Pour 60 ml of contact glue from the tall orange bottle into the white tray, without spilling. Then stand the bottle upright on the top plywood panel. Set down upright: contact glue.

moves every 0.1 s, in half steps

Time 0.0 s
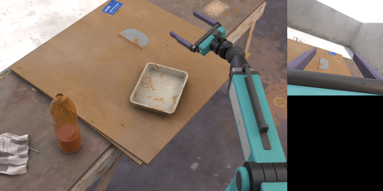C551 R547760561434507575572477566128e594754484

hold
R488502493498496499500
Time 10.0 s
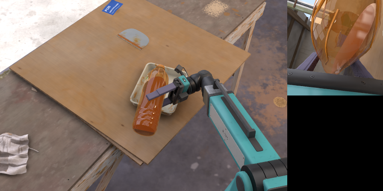C551 R509788474414495448488599510088e574784487

hold
R500498500500500500500
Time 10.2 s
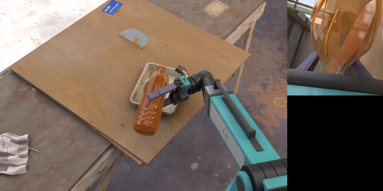C551 R510788474414495448488599510088e574784487

hold
hold
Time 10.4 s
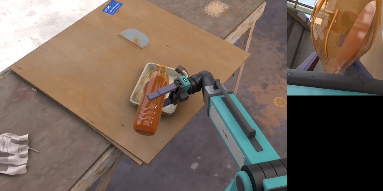C551 R510788474414495449488599510088e574784487

R500496500492500501500
R500494500485500504500
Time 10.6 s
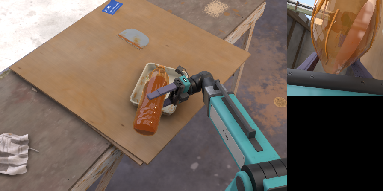C551 R510788474414492449487599506088e574785487

R502494501478500506500
R502492504475500507500
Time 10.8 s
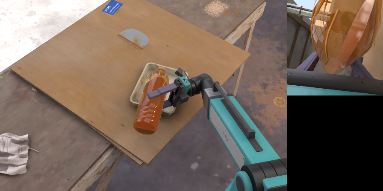C551 R510787474415488449486599501088e574788486

R501488506478500506500
R502484504485500504500
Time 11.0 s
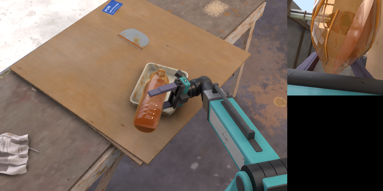C551 R510786475415481451483598491088e574790486

R502488501492500501500
hold
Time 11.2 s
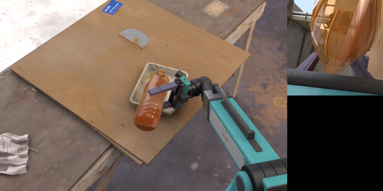C551 R510785475415479451483598488088e574791486

hold
hold
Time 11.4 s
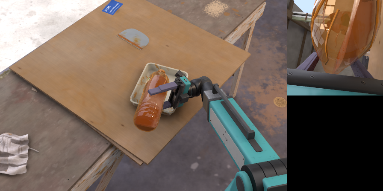C551 R510785475415479452483598488088e574791486

hold
R498500499503500500500
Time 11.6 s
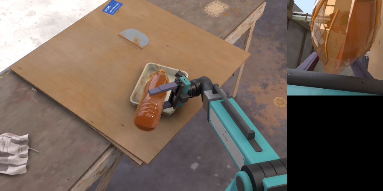C551 R510785475415479451483598488088e574791486

R498502499
R498504499503500500500
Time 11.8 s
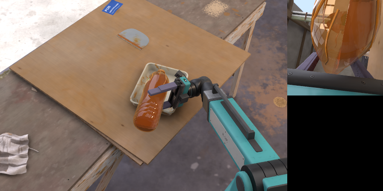C551 R510786475415480451483598489088e574791486

R501504498503500500500
R501502498503500500500
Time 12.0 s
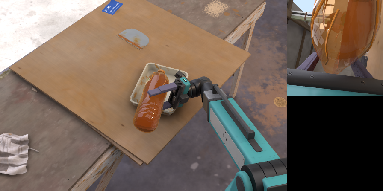C551 R510786475415480451483598490088e574791486

R501500498503500500500
hold
